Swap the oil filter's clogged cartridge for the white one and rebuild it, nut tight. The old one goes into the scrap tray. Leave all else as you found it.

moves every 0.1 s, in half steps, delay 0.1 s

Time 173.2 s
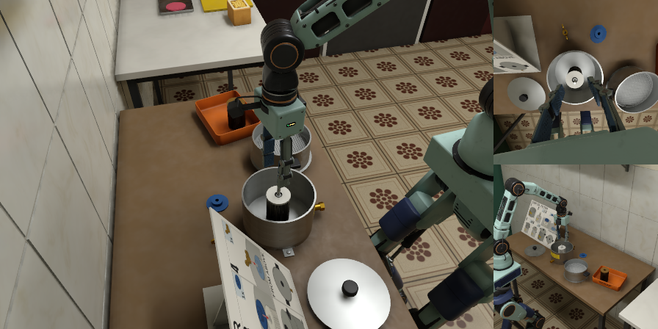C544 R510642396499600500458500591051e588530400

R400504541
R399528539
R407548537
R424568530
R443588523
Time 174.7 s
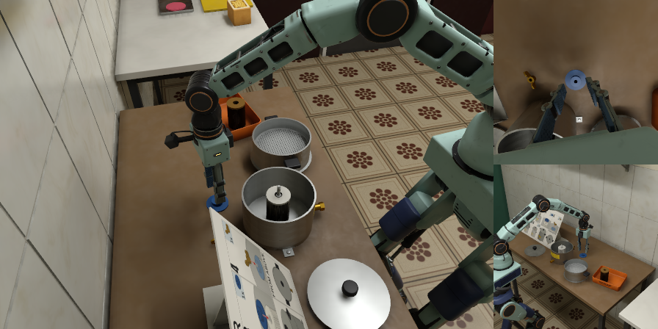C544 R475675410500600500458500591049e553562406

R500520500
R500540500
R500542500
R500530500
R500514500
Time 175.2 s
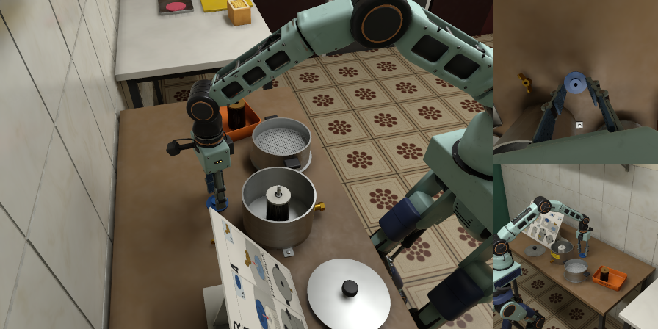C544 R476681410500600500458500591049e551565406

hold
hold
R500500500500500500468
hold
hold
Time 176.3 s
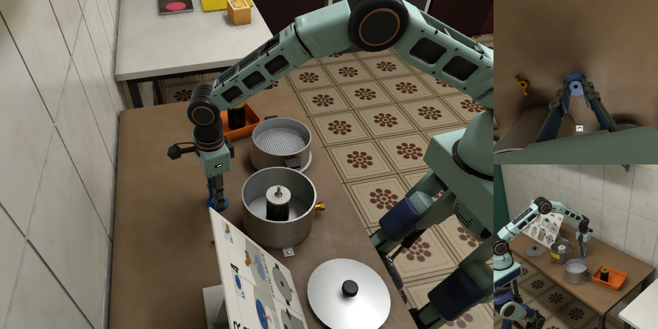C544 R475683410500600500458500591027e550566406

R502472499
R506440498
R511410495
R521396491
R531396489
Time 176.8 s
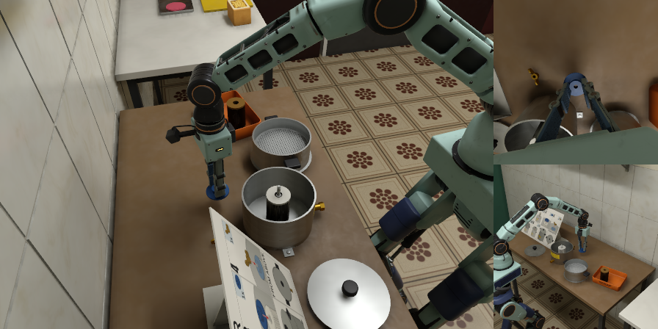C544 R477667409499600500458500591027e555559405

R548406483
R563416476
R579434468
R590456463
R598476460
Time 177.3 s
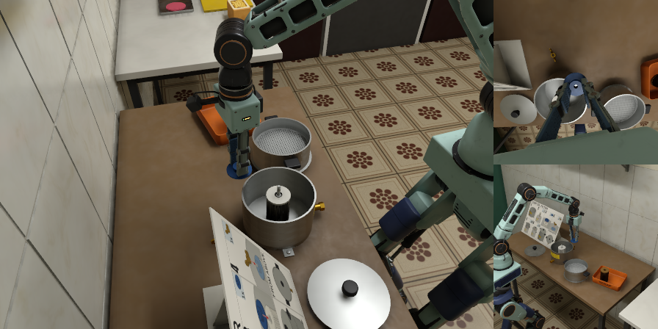C544 R494645403499600500459499591027e573540403

R596494461
R572514472
R547528481
R521528491
R505518497
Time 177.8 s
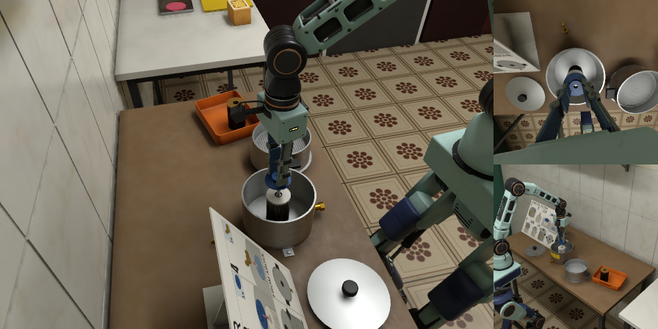C544 R513647395500600500458500591027e588530400

R500510500
R500506500
R500504500
hold
hold
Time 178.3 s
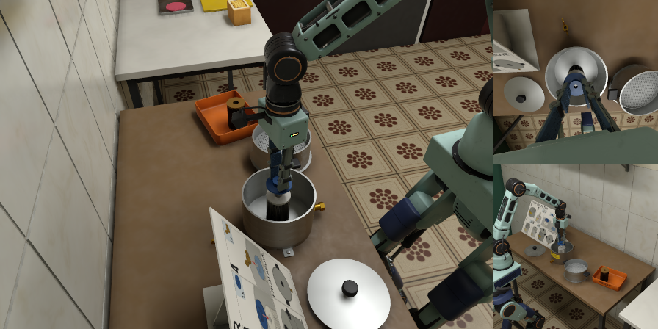C544 R513649395500600500458500591027e587531400

hold
R501504502
R501510502
R501514502
R501516502
R500522500
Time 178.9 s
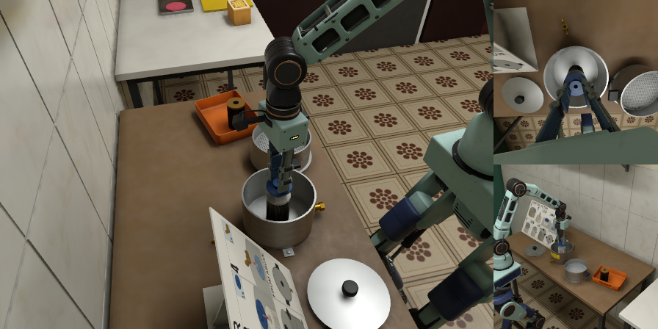C544 R514652395500600500458500591027e586531400

R500526500
R500526500
R500524500
R500516500
hold
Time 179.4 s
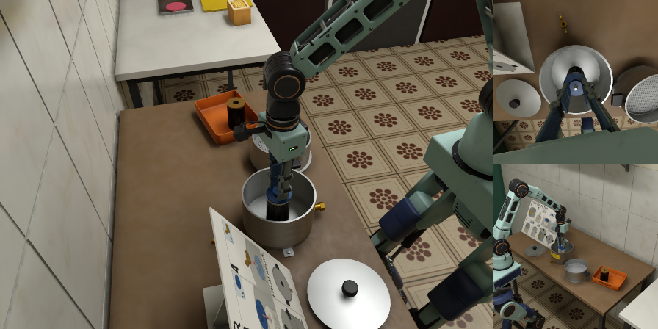C544 R514658395500600500459500591027e583533400

hold
R500504500500500500522
hold
hold
hold
hold
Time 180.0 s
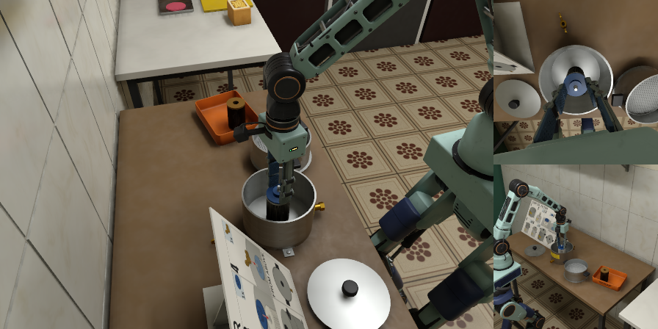C544 R514658395500600500459500591049e583533400

hold
R500488500
R500468500
R496440498500500500490
R487414494
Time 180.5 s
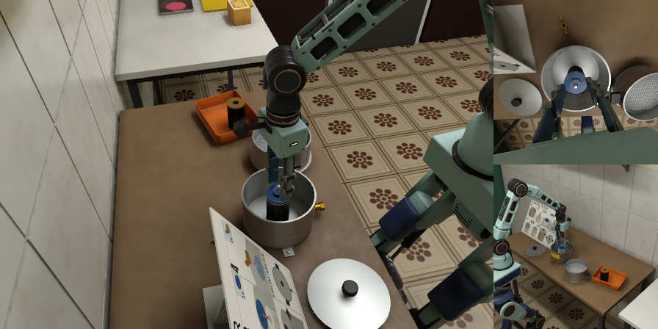C544 R514653395500600500459500591049e584532400

R461422485500496500500
R428462470502494499500
R404506460501494497500
R401534457499494498500
R412554464498494501500
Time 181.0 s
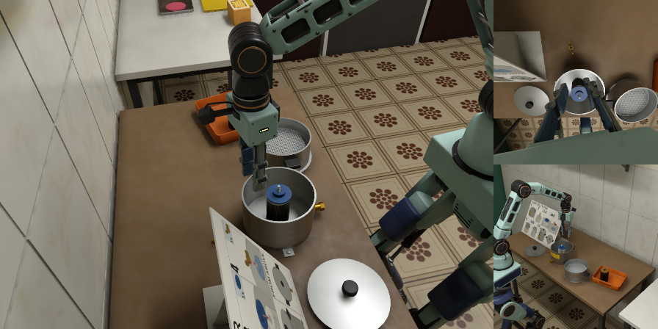C544 R497643388501600500455500589039e579536398

R424574468499494503500
R440590474
R457598482499498503500
R473590489499498503500
R487570494
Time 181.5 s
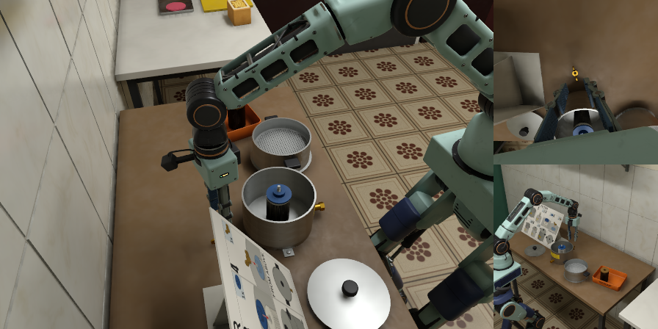C544 R480664381501600500451500587039e559554394

R496544498
R500522500
R500512500
hold
hold
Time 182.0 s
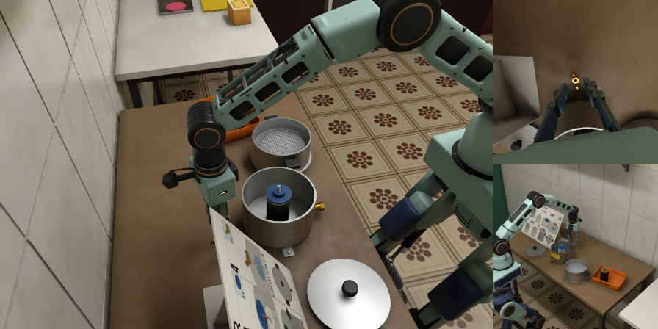C544 R479673381500600500451500587039e555560393

hold
R500528500
R500554500
R500556500
R500536500
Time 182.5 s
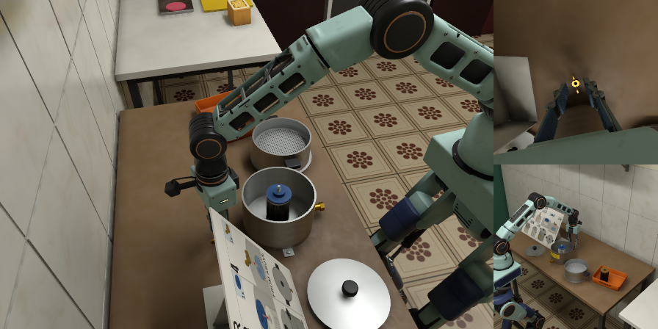C544 R479680381500600500451500587039e553562392

R500518500
hold
hold
R500498500500500500469
hold
R500500500
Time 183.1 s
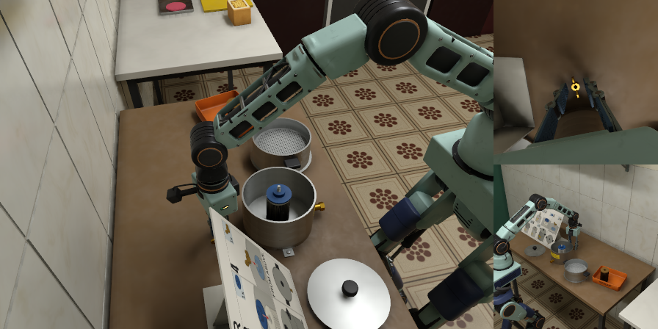C544 R479684381500600500451500587039e552565392

hold
hold
hold
hold
hold
R500488500
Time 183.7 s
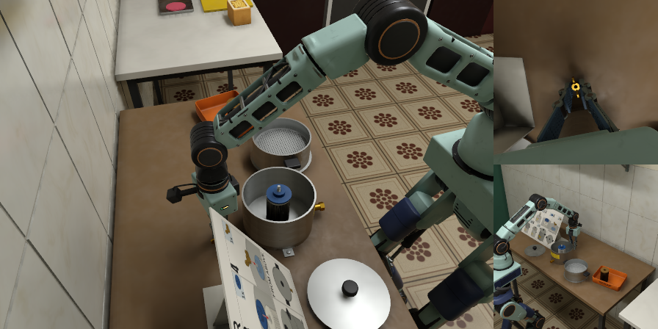C544 R479684381500600500451500587017e552565392

R500472500
R501442502500498500500
R504414502
R512398504500492500500
R522396507500482500500
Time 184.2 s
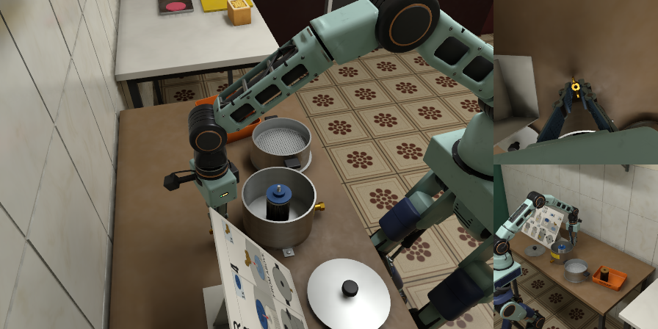C544 R480672381500600500450500587017e556559393

R539404515502468499500
R556416523501454497500
R576436532501438497500
R588456536501428497500
R593476537501424497500
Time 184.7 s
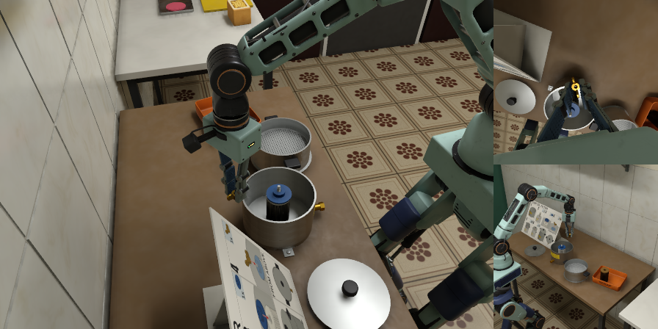C544 R492647386499600500422499563017e572541400

R592492538502422499500
R569512529501442497500
R545528518501464497500
R519528507501484497500
R506520501
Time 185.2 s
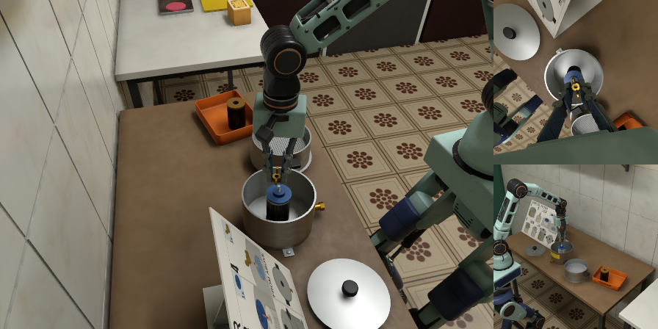C544 R513647394500600500400500510017e587531406

R500512500
R498508501500500500500
hold
R500500500
hold
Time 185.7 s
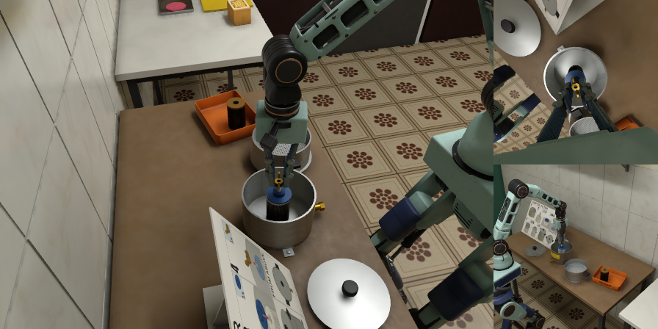C544 R513650395500600500400500508017e586531406

R500500500
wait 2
R501504502
R502508503
R501510502
R500512500
R500516500
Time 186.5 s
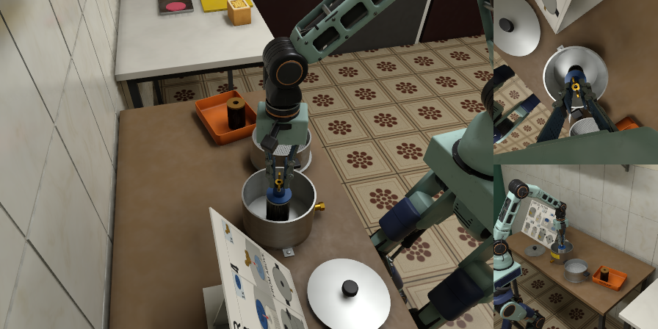C544 R514651395500600500400500508017e585532407

R500516500
R500510500
hold
hold
R500504500500522500500
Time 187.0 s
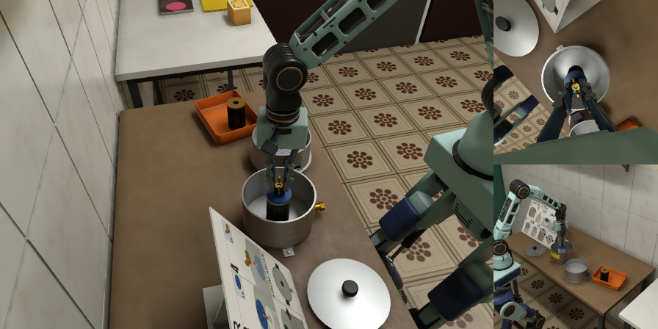C544 R514654395500600500400500508017e584532407

R500504500500550500500
R500504500500578500500
R502504499500598500500
R502504499500608500500
R502504499500610500500
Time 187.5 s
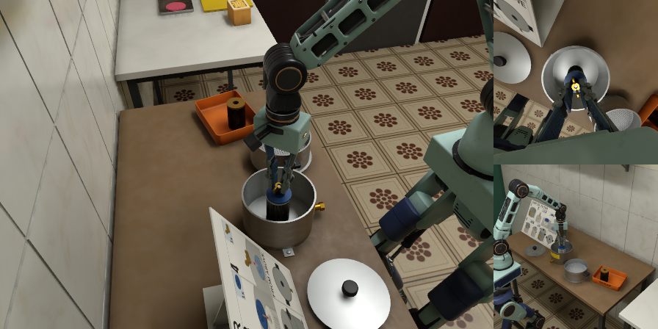C544 R514654395500600500419500558017e584532403

R502504499500610500500
R501504497499608498500
R501504497499612498500
R501504497498612501500
R501504497498612501500
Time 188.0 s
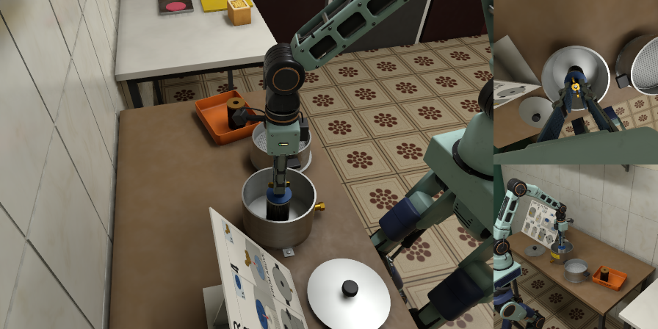C544 R514654395500600500508500600017e585532397

R501504497499610498500
R501504497499610498500
R502504496500608500500
R502504496500608500500
R501504494500612500500
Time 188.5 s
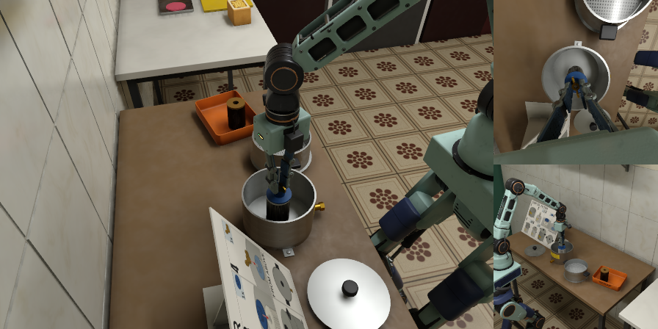C544 R514654395500600500590500543017e585533391

R501504494500608500500
R501504494497608499500
R501504494497612499500
R501502494500610500500
R501502494500610500500
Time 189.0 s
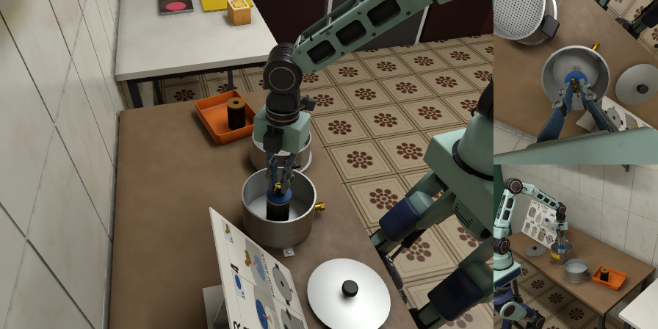C544 R514654395500600500583500444017e585534384

R501502494499608498500
R501502494499588498500
R501502494500562500525
R501502494498536501500
hold
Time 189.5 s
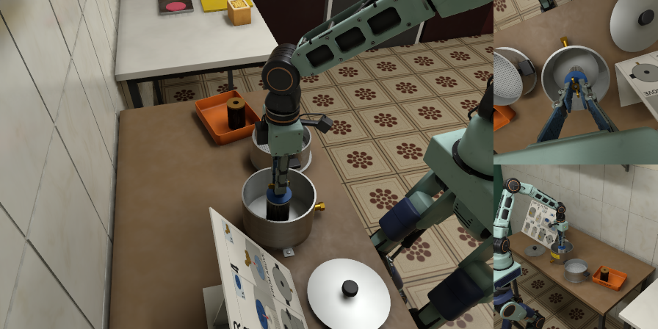C544 R514654395500600500511500401019e586537376

hold
hold
hold
R500500500500496500520
R500500500500474500500
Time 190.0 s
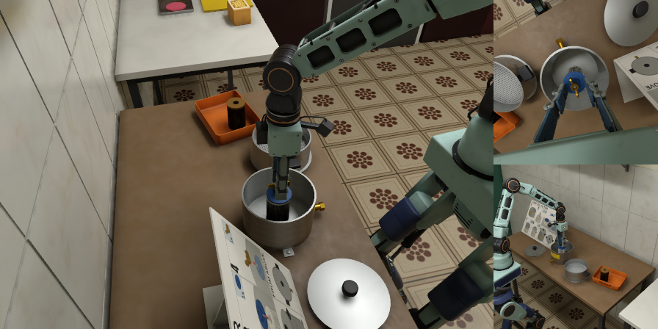C544 R514654395500600500507500400042e586537376

R500500500502448499500
R500500500502420499500
R499500498500394500500
R498500501500382500500
R498500501500384500500
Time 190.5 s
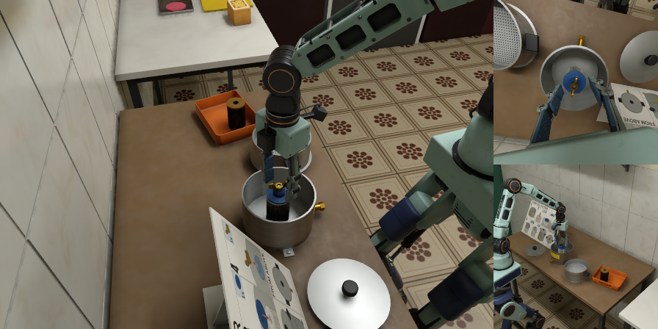C544 R514654395500600500570500429062e585535381

R500500500500384500500
R500500500500382500500
R500500500500382500500
R500500500500384500500
R500500500500382500500
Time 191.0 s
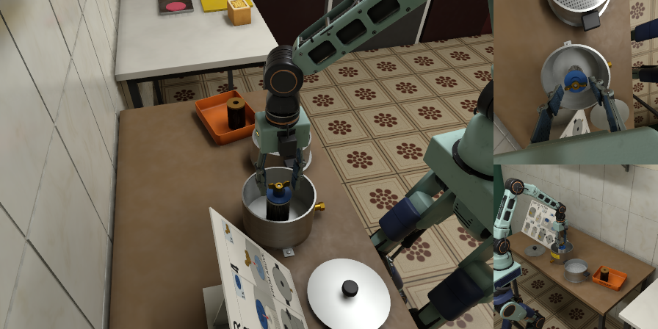C544 R514655395500600500595500532062e585533389

R500500500500382500500
R500500500500384500500
R501500502500384500500
R501500502500380500500
R500500500500382500500
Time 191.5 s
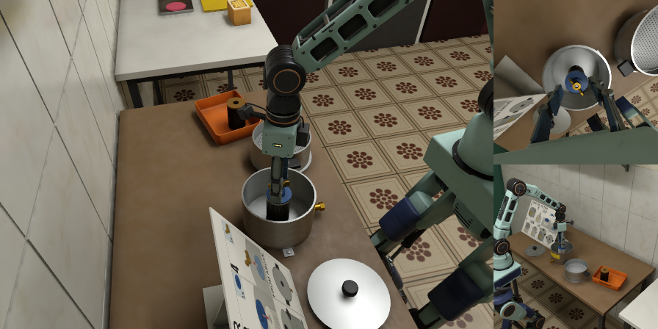C544 R514654395500600500513500599062e585532396

R500500500500382500500
R500500500500384500500
R500500500502384499500
R500500500502382499500
R500500500500384500500
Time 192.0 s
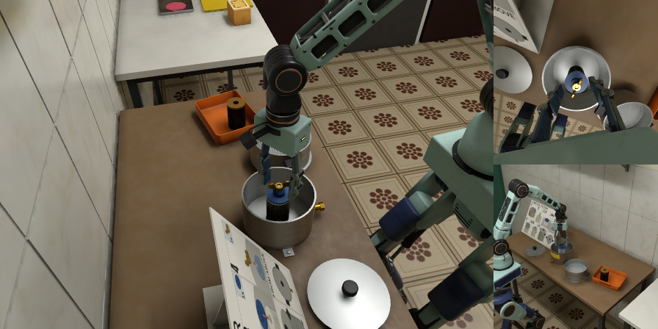C544 R514654395500600500416500554062e584532403

R500500500500384500500
R500500500500382500500
R500500500500384500500
R500500500500384500500
R500500500500384500468
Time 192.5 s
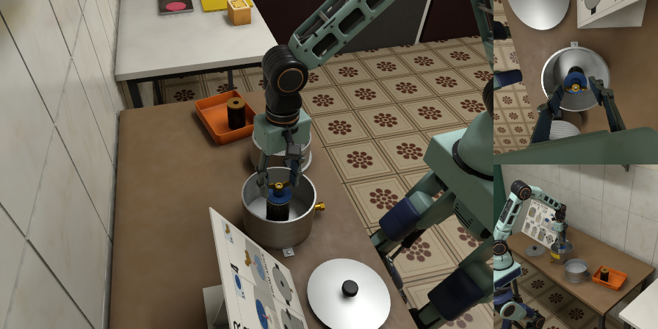C544 R514654395500600500414500448062e584533410

R500500500500382500500
R500500500500386500500
R500500500500406500500
R500500500500434500468
R500500500500464500500
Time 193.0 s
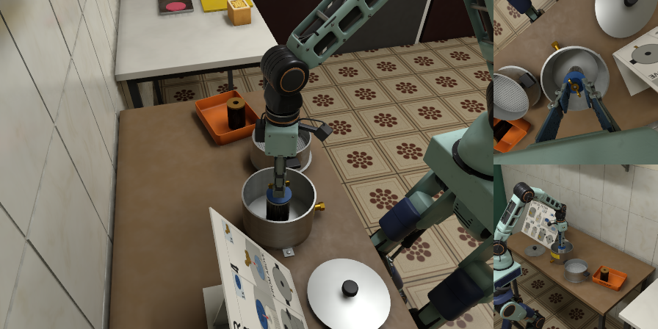C544 R514654394500600500497500400028e583534417

hold
hold
hold
hold
R499500496498526501500
R499500496498556501500
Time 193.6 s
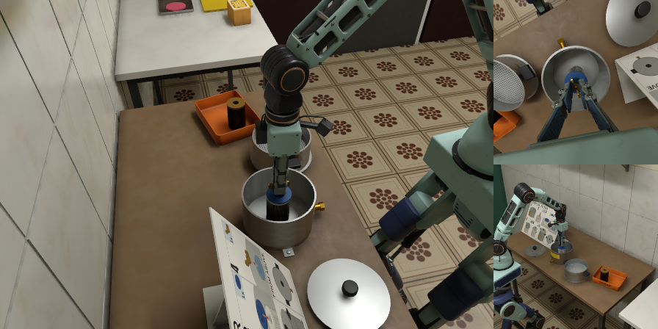C544 R514654395500600500507500400017e582535418

R499500496500586500500
R499500496500606500500
R501500497498618501500
R501500497498622501500
R501500497500620500500
